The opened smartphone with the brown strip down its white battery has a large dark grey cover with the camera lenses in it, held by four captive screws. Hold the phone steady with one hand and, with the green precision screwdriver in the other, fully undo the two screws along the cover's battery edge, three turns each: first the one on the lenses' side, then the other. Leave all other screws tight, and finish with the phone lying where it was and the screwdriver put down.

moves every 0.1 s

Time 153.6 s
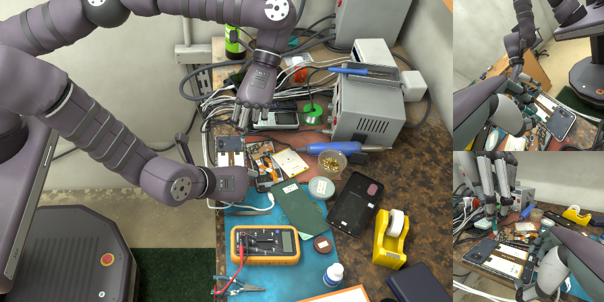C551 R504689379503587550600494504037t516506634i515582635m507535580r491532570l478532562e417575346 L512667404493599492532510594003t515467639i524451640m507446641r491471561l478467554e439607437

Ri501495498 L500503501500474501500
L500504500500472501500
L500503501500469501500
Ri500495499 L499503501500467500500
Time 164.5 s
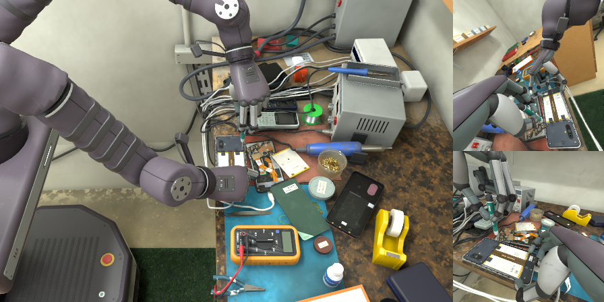C551 R504689379503587550600494504038t516506633i515582634m507535580r491532570l478532562e417575346 L511667404503599490461510591003t515467639i524451640m507446641r491471561l478467554e421586451

L499502499499465499500
L499502498500468499500
Rt499501500i500497500 L499502498500473499500
L500503498500477499500
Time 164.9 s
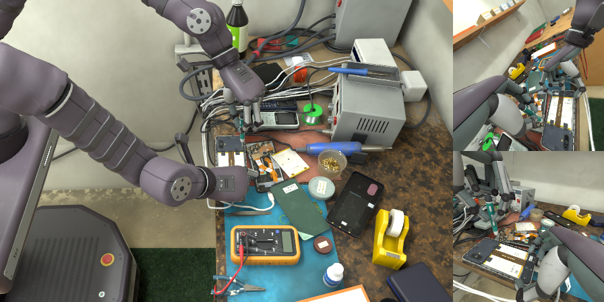C551 R504689379503587550600494504038t516505633i515582634m507535580r491532570l478532562e418575346 L510667403507599491429512569003t515467639i524451640m507446641r491471561l478467554e413575447

L500503498500479499500
L500502498500482499500
L500502498500484499500
Rt499501501 L500503499500485499500
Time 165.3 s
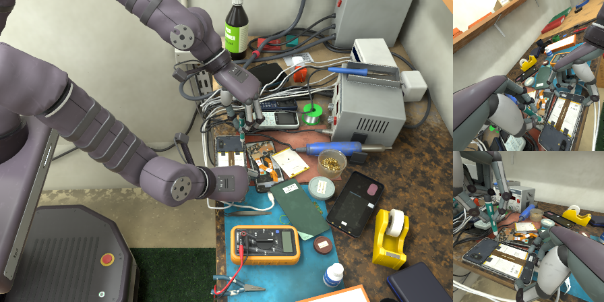C551 R504688379503587550600494504038t516505633i515582635m507535580r491532570l478532562e417575346 L510667403511599492415513551003t515467639i524451640m507446641r491471561l478467554e409569439

L501503498500486500500
L501503497501486500500
L501503497501487500500
L501503497501487500500
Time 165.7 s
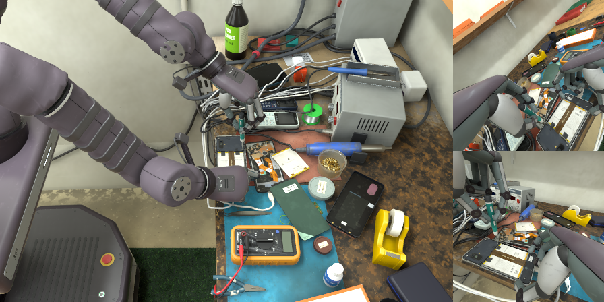C551 R504688379503587550600494504039t515504634i515582635m507535580r491532570l478532562e417575346 L510667403512599494408514535003t515467639i524451640m507446641r491471561l478467554e407565428

Rt499502500 L501503498500487500500
L501503498500487500500
L501503497501487500500
L501503497501486500500
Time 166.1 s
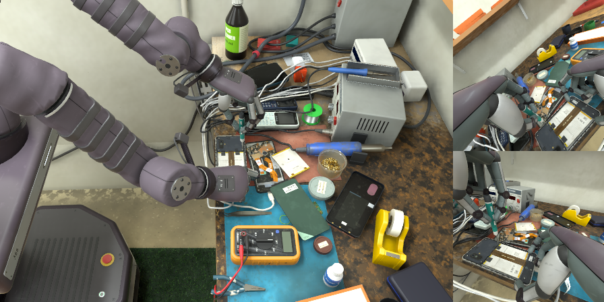C551 R504688379503587550600494504038t515505634i515582635m507535580r491532570l478532562e417575346 L510667403514599495403515519003t515467639i524451640m507446641r491471561l478467554e405564415

L501503497501486500500
L501503498501487500500
L501503498500487500500
L501503497500487500500
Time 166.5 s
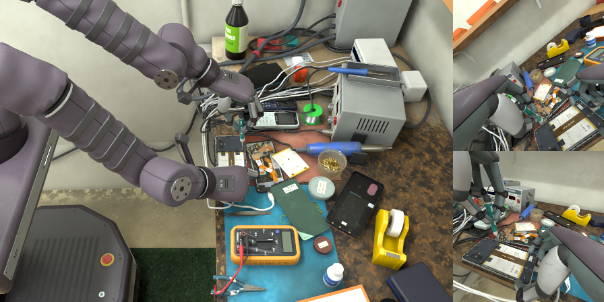C551 R504688379503587550600494504038t515505634i515582635m507535580r491532570l478532562e418575346 L510667403515599497401515502003t515467639i524451640m507446641r491471561l478467554e403565400

Rt499502500i500497500 L502503496501487500500
L502503497501487500500
L501503497501486500500
Rt498502499 L501503497500485500500
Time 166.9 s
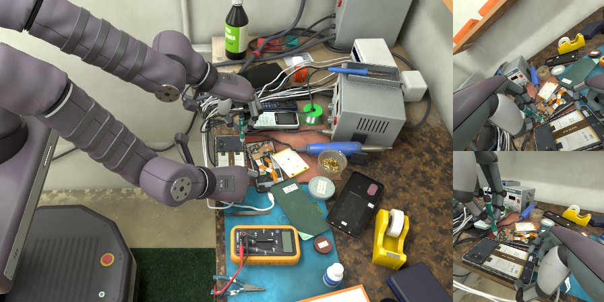C551 R504688379503587550600494504038t516505634i515582635m507535580r491532570l478532562e417575346 L510667403516599500402516485003t515467639i524451640m507446641r491471561l478467554e402570385

L501503496500488500500
hold
Rt499502500i500496499
hold
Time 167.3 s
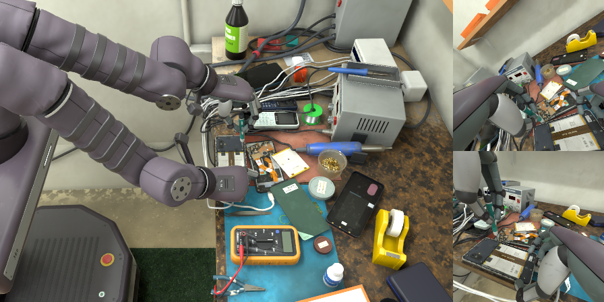C551 R504688379503586550600494504038t516506634i515582635m507535580r491532570l478532562e417575346 L510667402517599501404516476003t515467639i524451640m507446641r491471561l478467554e400574376

L502503498501500501500
hold
hold
hold
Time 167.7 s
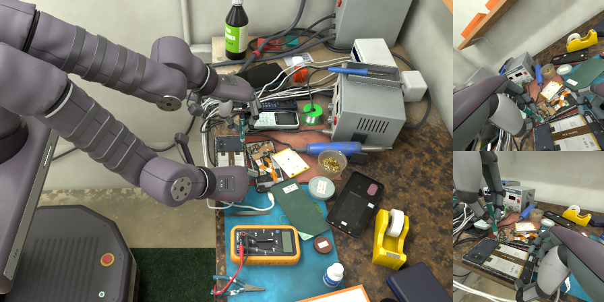C551 R504688379503586550600494504038t516506634i515582635m507535580r491532570l478532562e417575346 L510667403516599502404516476003t515467639i524451640m507446641r491471561l478467554e400575375

L501498499
L501496498
L501496497
hold
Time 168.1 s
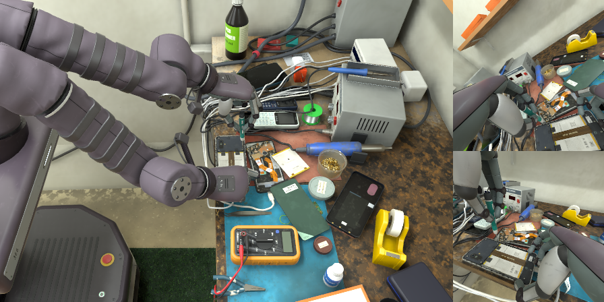C551 R504688379503586550600494504038t516506634i515581635m507535580r491532570l478532562e417575346 L510666402516599502404516476003t515467639i524451640m507446641r491471561l478467554e400574375

hold
hold
hold
L503499502498512503500
L504496504497524504500
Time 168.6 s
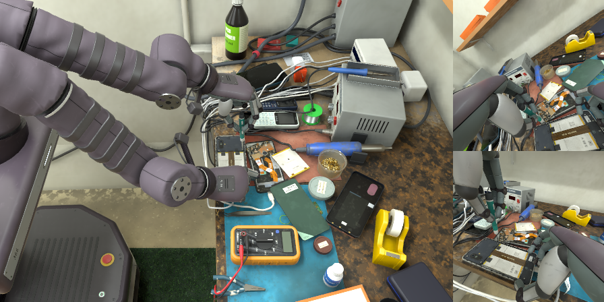C551 R504688379503586550600494504038t516506634i515581635m507535580r491532570l478532562e417575346 L510666401515599501403514480003t515467639i524451640m507446641r491471561l478467554e400573378

L504493507497531503500
L503493504498532501500
L502494502499532500500
L503495502499532500500e507499584
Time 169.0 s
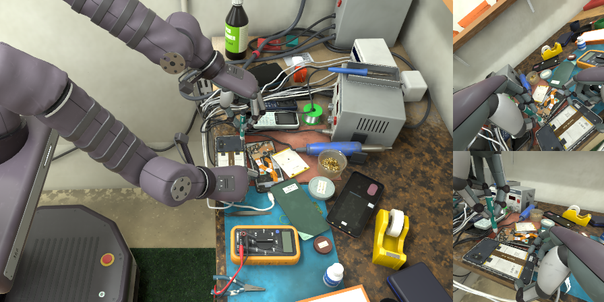C551 R504688379503586550600494504037t516506634i515581634m507535580r491532570l478532562e417575346 L510665403510599494402511517003t515467639i524451640m507446641r491471561l478467554e405564412

L503496502499531499500e508507573
Ri500498499 L503497501499531499500e509513562
L503498501499534500500
Ri499498499 L503499502498539500500
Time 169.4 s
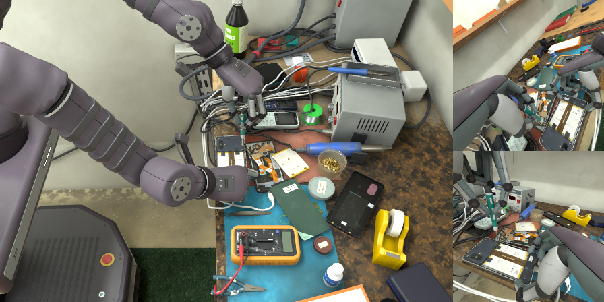C551 R504688379503587550600494504037t515506634i515581634m507535580r491532570l478532562e417575346 L511663403507599491416511554003t515467639i524451640m507446641r491471561l478467554e409568435

L504500502498548501500
L504500502498556500500
Ri500498500 L505500501498561500500
L505502500498562500500
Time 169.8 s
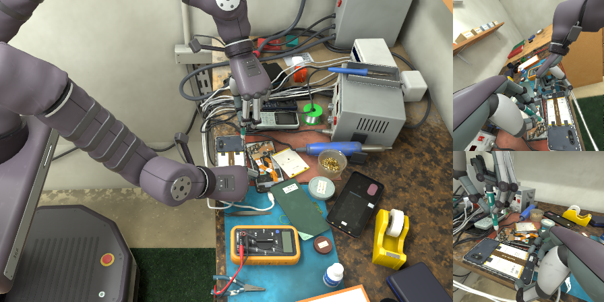C551 R504688379503587550600494504038t515505634i515581634m507535580r491532570l478532562e417575346 L511663403500599488466511593003t515467639i524451640m507446641r491471561l478467554e422584446

L505505499499558501500
Ri500498500 L505508500499551501500
L503508500500540501500
L502507500500530501500
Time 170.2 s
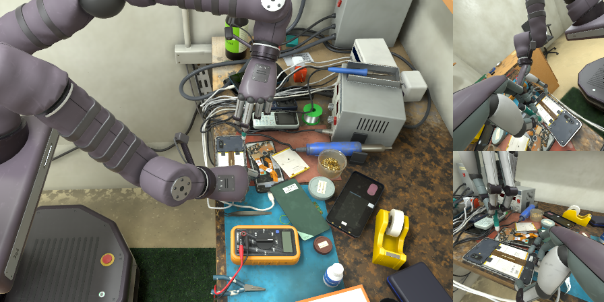C551 R504689379503587550600494504038t515505634i515581634m507535580r491532570l478532562e417575346 L512664403492599489529512595003t515467639i524451640m507446641r491471561l478467554e439607435

L501506500500521501500e521543454
L501506500500512502500e511531467
Ri500499500 L501505500
hold
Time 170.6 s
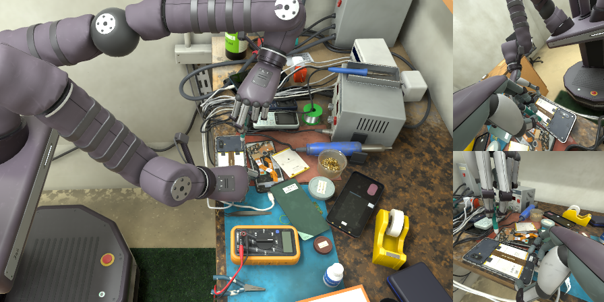C551 R504688379503587550600494504038t515505634i515581634m507535580r491532570l478532562e417575346 L512665403489599491546513588003t515467639i524451640m507446641r491471561l478467554e444619423

R501502500
hold
Rt499502501 L503501499501500499500
L503501499502500497500
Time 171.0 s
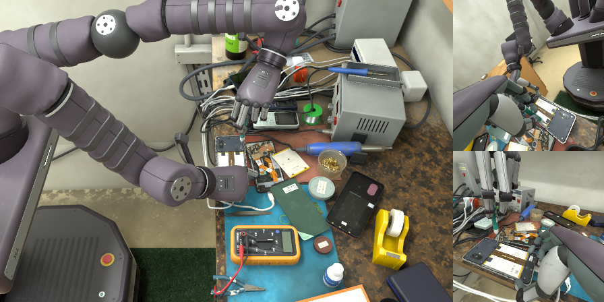C551 R504689379503587550600494504038t515505634i515581634m507535580r491532570l478532562e417575347 L512666403489599491547513588003t515467639i524451640m507446641r491471561l478467554e444618423

Ri500499500 L502502500503500496500
L501503501
Rt499502500
hold
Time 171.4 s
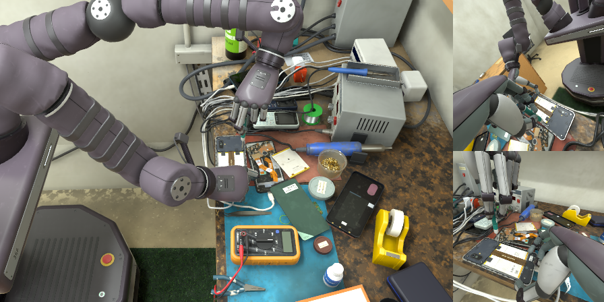C551 R504688379503587550600494504038t515505634i515581635m507535580r491532570l478532562e417575346 L512666404493600494547509588003t515467639i524451640m507446641r491471561l478467554e442613429

hold
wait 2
L503502500
Rt499502500 L503504501
L503505501
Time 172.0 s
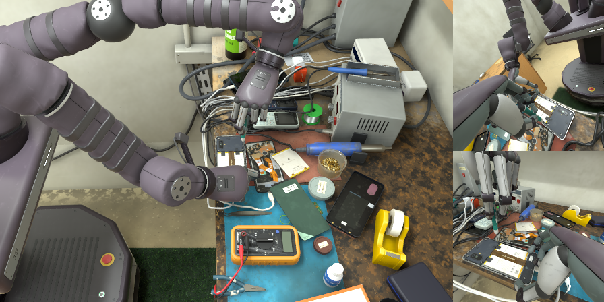C551 R504688379503587550600494504038t515505634i515581635m507535580r491532570l478532562e417575346 L512667404493600494547509588003t515467639i524451640m507446641r491471561l478467554e442613429

L503505500
Rt499503499 L502504500
hold
L502502500
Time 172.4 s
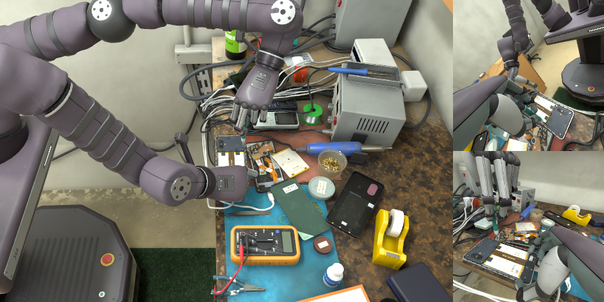C551 R504688379503587550600494504037t515506634i515581635m507535580r491532570l478532562e417575346 L512667404493600494547509588003t515467639i524451640m507447641r491471561l478467554e442614429

hold
hold
L502500499
L502498500
L502498499
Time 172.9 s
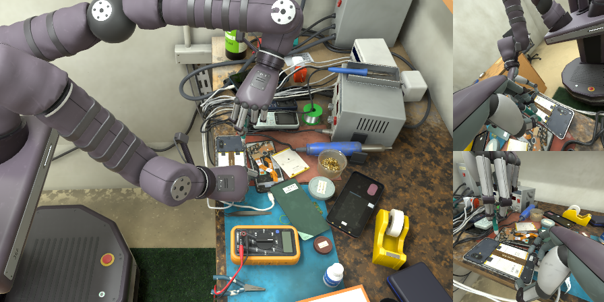C551 R504689379503587550600494504037t515506633i515581635m507535580r491532570l478532562e417575346 L512667404493600494547509588003t515467639i524451640m507446641r491471561l478467554e442614429

L501499499
L501501499
L501503499
L502504499
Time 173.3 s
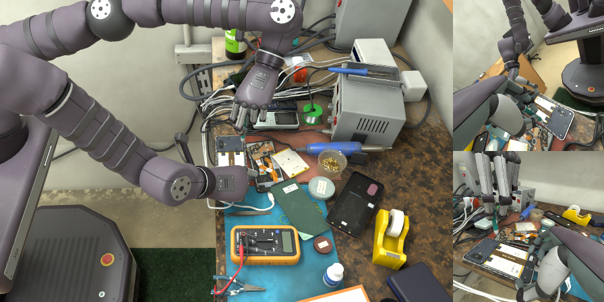C551 R504688379503587550600494504037t515506633i515581635m507535580r491532570l478532562e417575347 L512667404493600494547509588003t515467639i524451640m507446641r491471561l478467554e442613429

L502504500
Ri500500501 L502504500
Rt499501501i500500501 L502503500
Ri501500500
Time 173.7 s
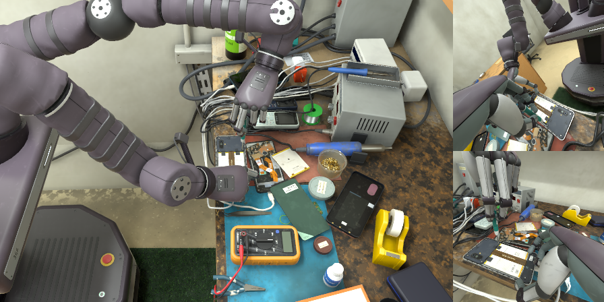C551 R504688379503587550600494504037t515506633i515581635m507535580r491532570l478532562e417575347 L512667403493600494547509588003t515467639i524451640m507446641r491471561l478467554e442613430

Ri500500499
hold
hold
Rt499501500 L502501500
L502499500
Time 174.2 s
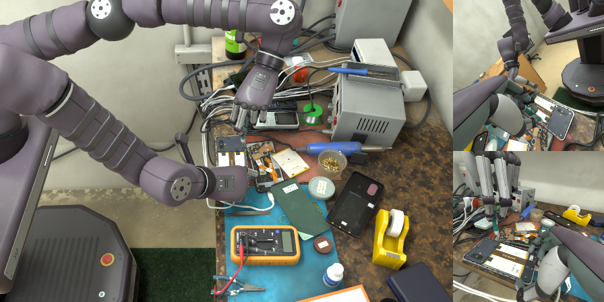C551 R504689379503587550600494504038t514505634i515582635m507535580r491532570l478532562e417575347 L512667404493600494547509588003t515467639i524451640m507446641r491471561l478467554e442613430

Rt499502500 L502498500
hold
L502500500
L502502501
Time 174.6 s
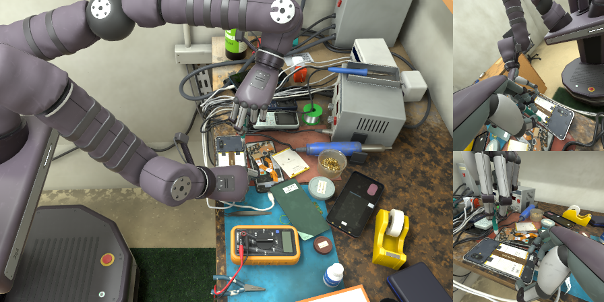C551 R504689379503587550600494504038t514506634i515582634m507535580r491532570l478532562e417575347 L512667404493600494547509588003t515467639i524451640m507446641r491471561l478467554e442613429

Ri499499500 L503503501
L502504500
L502504499
hold
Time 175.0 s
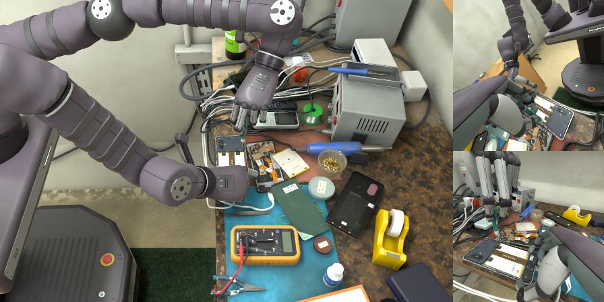C551 R504689379503587550600494504037t515507634i515582635m507535580r491532570l478532562e417575347 L512667404493600494547509588003t515467639i524451640m507446641r491471561l478467554e442613430

Rt500503499
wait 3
Ri500498500 L502502500
L502503500500498500500
L502503500500491500500
L501503501500484500500
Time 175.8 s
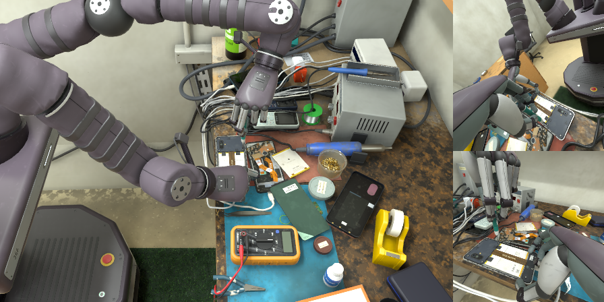C551 R504689379503586550600494504037t514507633i515582635m507535580r491532570l478532562e417575347 L512667404493600494541509591003t515467639i524451640m507446641r491471561l478467554e441611431

L501503501500479500500
L500502500500476500500
L501502501500473501500
Ri501498499 L500503501500471500500
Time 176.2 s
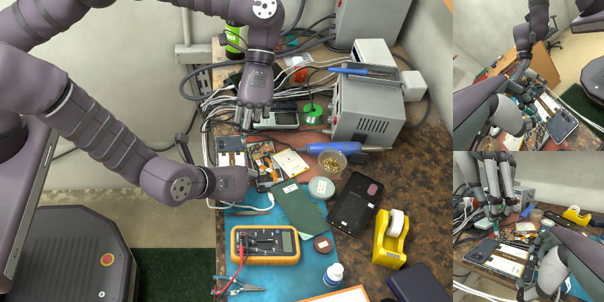C551 R504689379503586550600494504037t514507633i515582635m507535580r491532570l478532562e417575347 L512667404495600492512508599003t515467639i524451640m507446641r491471561l478467554e435601442

Rt500501500 L500503500500469500500
Ri500497499 L499503500500467500500
L499502500500464500500
L499502500500463500500
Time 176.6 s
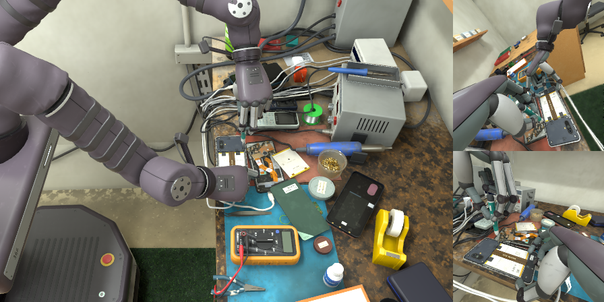C551 R504689379503587550600494504036t514507633i515581634m507535580r491532570l478532562e417575347 L512667404499600491470508595003t515467639i524451640m507446641r491471561l478467554e425589447

Ri500499500 L499503499500462500500
L500503498501464500500
L500503498501467500500
Rt500501501i499499500 L500502498501471500500
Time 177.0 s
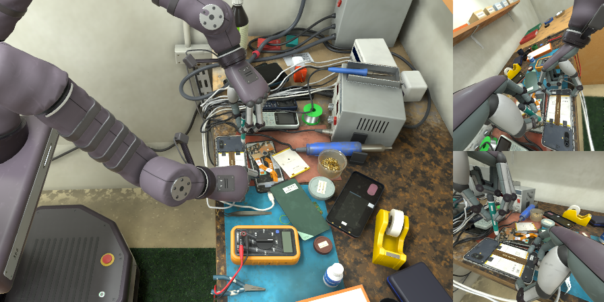C551 R504689379503587550600494504037t514506633i516581634m507535580r491532570l478532562e418575347 L511668403502600492432508573003t515467639i524451640m507446641r491471561l478467554e416577444

L500502499500475500500
L501503499500478500500
L501503498501480500500
Rt500501500 L501503498501482500500
